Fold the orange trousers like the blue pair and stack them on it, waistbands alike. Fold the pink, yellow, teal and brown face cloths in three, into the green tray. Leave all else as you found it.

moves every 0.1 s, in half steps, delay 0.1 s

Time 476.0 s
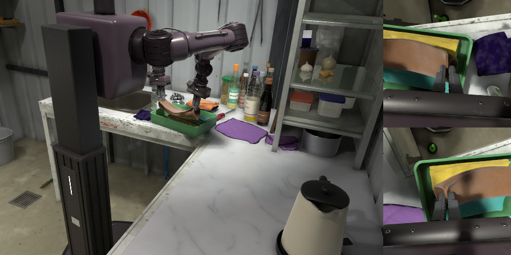C525 R509639604485598509418483554004e539538533 L465639633514598490418517554005e388541631

R503528492 L502528497501502498500
R503528492500500500500 L502528497
R502526494 L502526497
R502526494500502500500 L502526497
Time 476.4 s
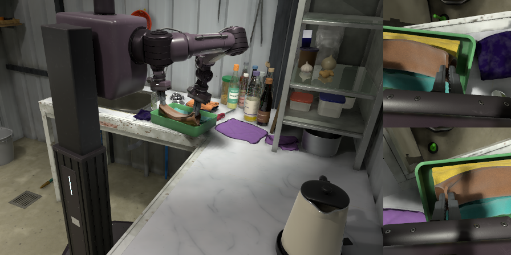C525 R510646603486598510418483555004e540542533 L466645633515598490418518555005e389544631

R504526495 L502526497
R501520496 L501520498
R501512496 L498514499
R501510496 L497510498
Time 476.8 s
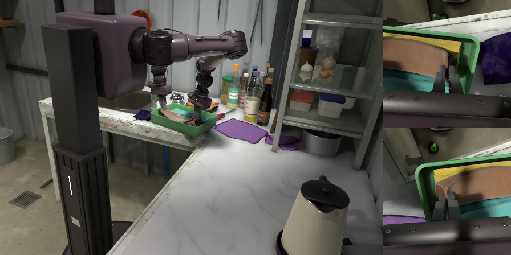C525 R511651602486598510419483555004e539544533 L467651632514598490418518555005e391547630

R500510497 L497508498
R498510499 L498510499500502500500
R500510497 L497510500
R501510498 L497510498
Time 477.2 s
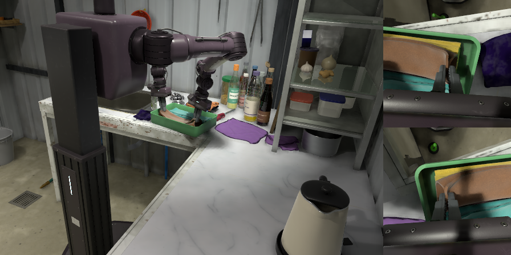C525 R511653602486598510419483555004e539546534 L467653632514598490419518556005e392548630

R501510498 L497510498
R500510497 L498510499
R498510496 L497510500
R498510499 L498510499
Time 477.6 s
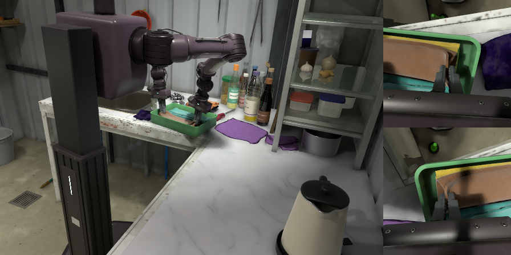C525 R511656602486598510419483555004e539547534 L466656632514598490419517556005e392550630

R498510499 L498510499
R500510497 L498510499
R500510497 L496510499
hold
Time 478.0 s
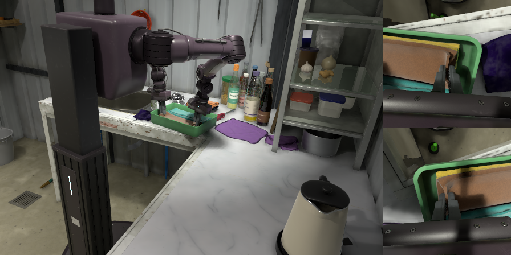C525 R511659602486598510419483555004e539549535 L466659633514598490419518556005e393551630

L498500499
hold
hold
R501504498 L497504500
R502508497 L496508499
